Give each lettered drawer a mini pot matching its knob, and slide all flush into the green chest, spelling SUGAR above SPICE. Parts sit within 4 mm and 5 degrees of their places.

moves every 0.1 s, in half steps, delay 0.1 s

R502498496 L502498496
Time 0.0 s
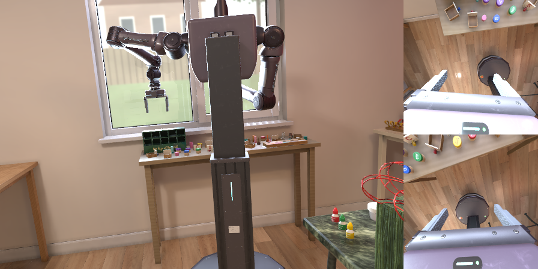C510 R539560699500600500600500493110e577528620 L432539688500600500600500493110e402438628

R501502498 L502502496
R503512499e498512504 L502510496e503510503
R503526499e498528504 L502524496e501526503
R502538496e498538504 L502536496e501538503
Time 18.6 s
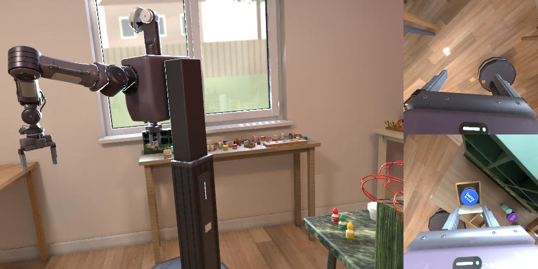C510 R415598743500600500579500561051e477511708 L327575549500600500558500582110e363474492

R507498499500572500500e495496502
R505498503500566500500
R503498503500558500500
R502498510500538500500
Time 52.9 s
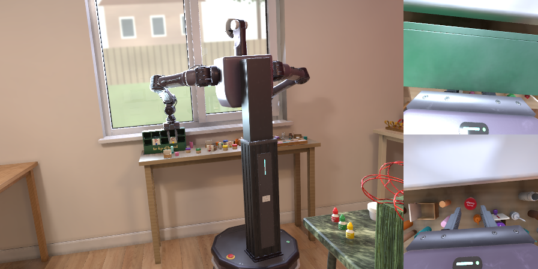C510 R610604807496597525599500514046e665502747 L442598769499600507599500514040e437497697

hold
hold
hold
L502498481
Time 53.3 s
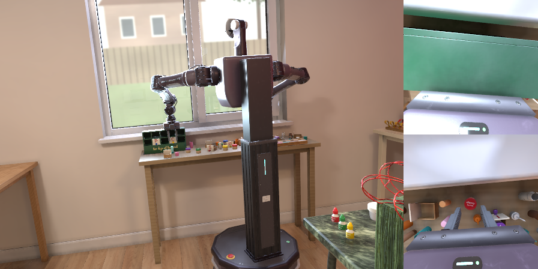C510 R610604806496597525599500514046e665502747 L442598769499600507599500514040e437497697

L507498461500500500519
L516498441
L528498434502500501500
L550500453504502502500
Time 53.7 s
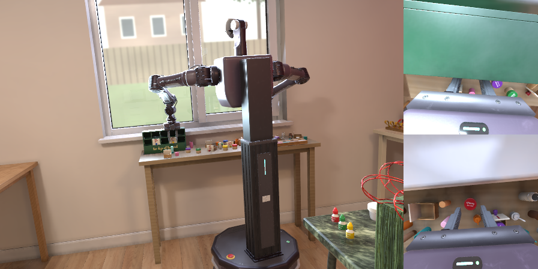C510 R610604807496597525599500514046e665502747 L444598760499600507599500514050e432497687

L575500480504506500500
L598500503506508501500e510502527
L612500521508508502500e519506549
L613498537509508500500e527510561
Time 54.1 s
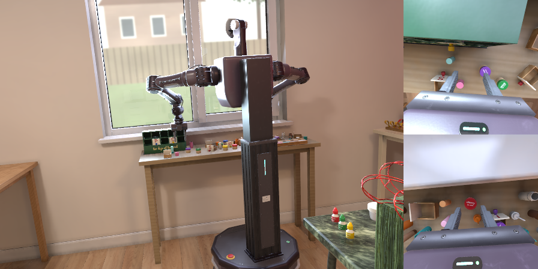C510 R610604806496597525599500514046e665502747 L462598757498599512600500510059e434498690

L607500550510508498500e534510569
L597504562511510501500
L587510573511510501500
L583514578509508500500
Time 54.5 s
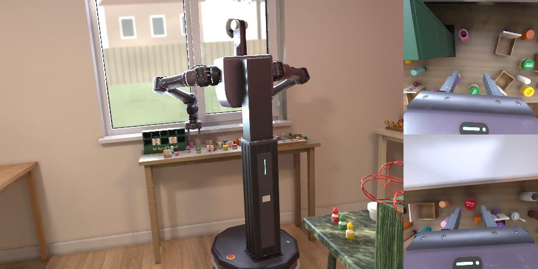C510 R611604807496597525599500514046e665502747 L485599770499598519600500503059e443501706

L577516577509508500500
L565514565512508499500e555516552
L549512547512506499500e544510538
L530508529
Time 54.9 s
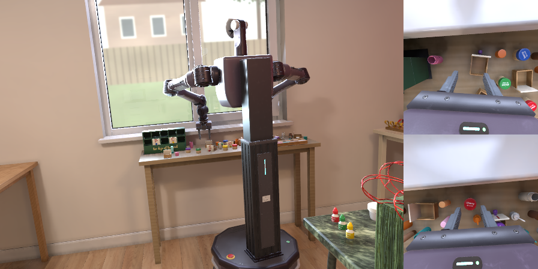C510 R611604807496597525599500514046e665502747 L502603786501597526600500497059e455505718

L516504514504502500500
L506500505
hold
hold
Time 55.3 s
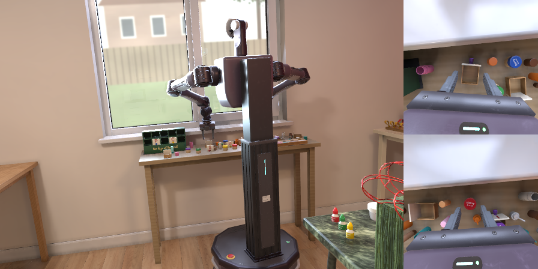C510 R611604807496597525599500514046e665502747 L505604789501596528600500496059e458506720

L507494485500500500487
L518490471498500499500
L533490452492498498500
L550496430487498500500
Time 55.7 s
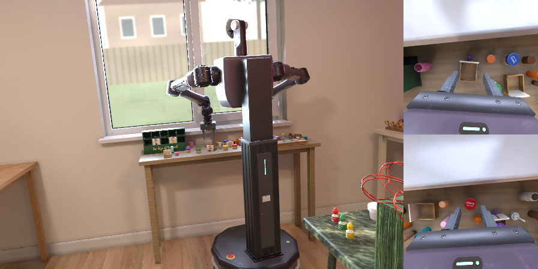C510 R611604807496597525599500514046e665502747 L508603785501596527600500496059e457506719

L562500418484500501500e522508515
L564500413482500501500e530504521
L562502414482500501500
L559504419482500501500
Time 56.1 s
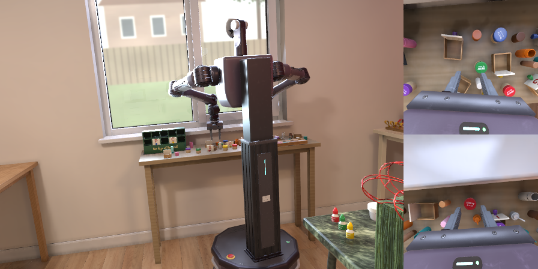C510 R611604807496597525599500514046e665502747 L522603767501599515600500496046e462508723

L549506432482500501500
L535506448482500501500
L522502466487498500500
L513500482
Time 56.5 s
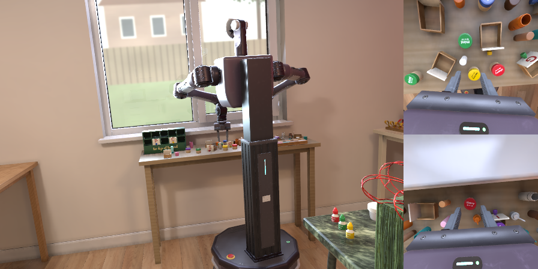C510 R611604807496597525599500514046e665502747 L532604754500600502600500497046e468511726

L507500490498500499500
L500500496
hold
hold
L499518497
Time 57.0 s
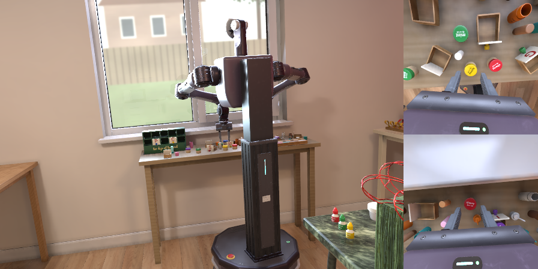C510 R611604807496597525599500514046e665502747 L533604753500600500600500497046e469511726

L500534496
L500536496
L500530496
L499520497
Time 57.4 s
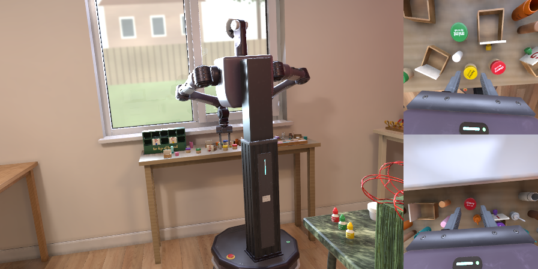C510 R611604807496597525599500514046e665502747 L533611752500600500600500497046e470515725

L499510497e507500503
hold
L499500497500500500500
hold
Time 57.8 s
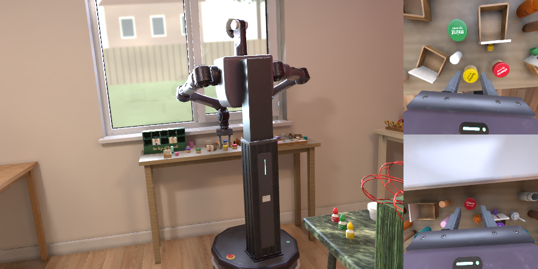C510 R611604807496597525599500514046e665502747 L533614752500600500600500497046e471515725

L498498499500500500484
hold
hold
hold
hold
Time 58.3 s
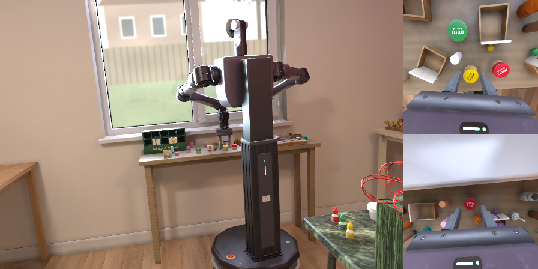C510 R611604807496597525599500514046e665502747 L533614753500600500600500497045e471515725

hold
hold
hold
L499486497500500500495
L499464497
